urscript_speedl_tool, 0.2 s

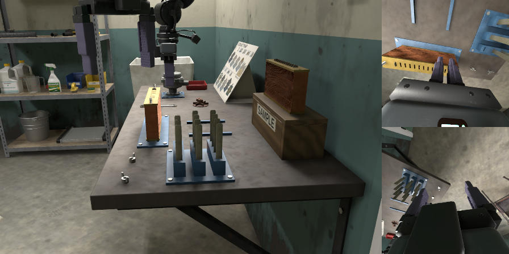R -114 59 495, 0 100 0, -73 0 -68, 94. L -71 180 977, 0 100 0, 6 0 -100, 15. Base. Camera 374, -1 33 95, 100 2 0

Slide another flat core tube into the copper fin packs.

speedl(in_tool([0.000, 0.000, 0.000, 0.00, 0.00, 0.00]), a=5) # right
rq_move(0) # right
speedl(in_tool([0.092, 0.222, -0.001, 0.00, 0.00, 0.00]), a=5) # left
rq_move(215) # left
set_base([0.000, 0.000, 0.00])
